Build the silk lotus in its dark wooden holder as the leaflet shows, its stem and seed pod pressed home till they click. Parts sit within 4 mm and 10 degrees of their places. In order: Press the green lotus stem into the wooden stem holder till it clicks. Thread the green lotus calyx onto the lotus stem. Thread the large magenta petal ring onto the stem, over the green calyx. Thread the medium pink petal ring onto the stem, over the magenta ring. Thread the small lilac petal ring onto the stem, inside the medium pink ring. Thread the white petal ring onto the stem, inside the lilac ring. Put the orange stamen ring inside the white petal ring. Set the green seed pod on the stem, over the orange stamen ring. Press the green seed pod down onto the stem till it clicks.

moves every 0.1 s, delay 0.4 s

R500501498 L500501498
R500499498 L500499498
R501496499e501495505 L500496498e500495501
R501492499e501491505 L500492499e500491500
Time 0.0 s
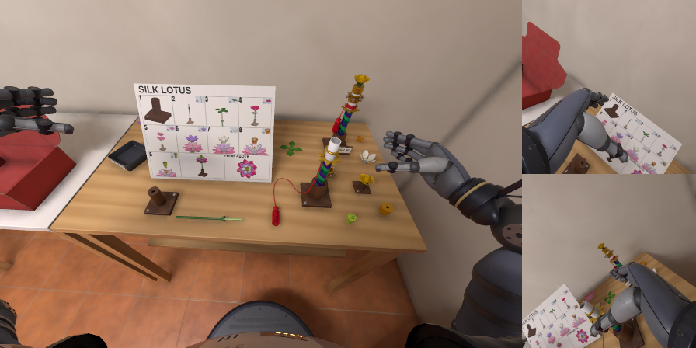C549 R565569327417520552553501584096t515488623i521606624m504606625r487607622l472604602e588624231 L413541320564538566569507428096t515512623i521394624m504394625r487393622l472396602e377600250 E499549

R500489498e500487504 L500489498e500488500
R500485498e500484504 L500485498e500484500
R500481498e501480505 L500481498e500480501
R501478499e503478507 L500478498e498476502
R501475499e505477510 L500474498e495473503
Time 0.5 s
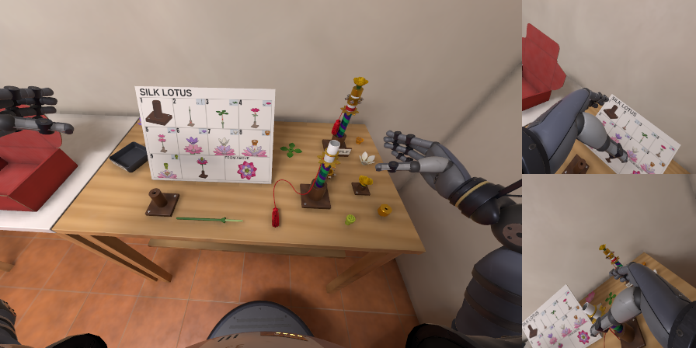C549 R565569327417520552553501585096t515488623i521606624m504606625r487607622l472604602e588625231 L413541321565538566569507428096t515512623i521394624m504394625r487393622l472396602e377601250 E499550

R501476498e504478509 L499476498e496474502
R500479498e502479506 L499480498e499478501
R500481499e501480505 L500481498e500480501
R500481499e501480505 L500480498e500480501
R501482498e500480504 L500481498e501481500
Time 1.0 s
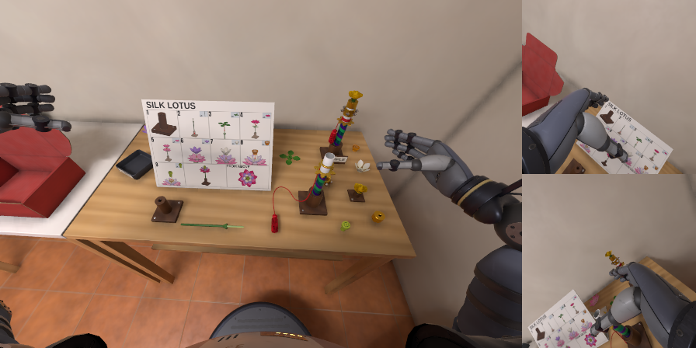C549 R565567327417520552553501585096t515488623i521606624m504606625r487607622l472604602e589625232 L413539320564539566569507428096t515512623i521394624m504394625r487393622l472396602e376600250 E499549

R501481498e500480504 L500481498e500480500
R500480498e501479506 L500480498e499479501
R500480498e501480506 L500480498e500479501
R500480499e502479506 L500480499e499479501
R501481499e501479505 L500481498e500480500
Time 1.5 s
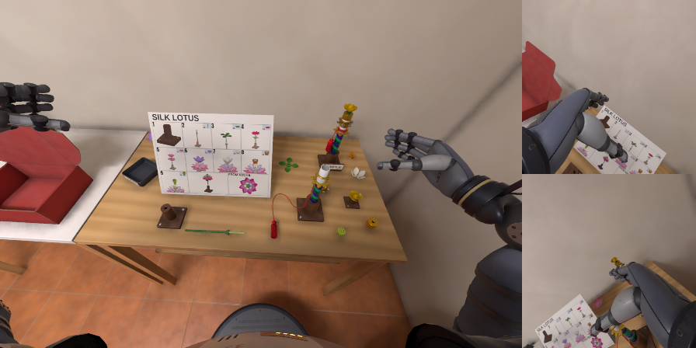C549 R565567327417520552553501585096t515488623i521606624m504606625r487607622l472604602e589625232 L413539320565538566569507428096t515512623i521394624m504394625r487393622l472396602e376599250 E499549

R501482498e500480504 L499481498e501481500
R500480498e501480506 L500480498e500479501
R500480498e501480506 L500480498e500479501
R501480498e501479506 L500480498e500479501
R501480498e502479506 L500480498e499479501
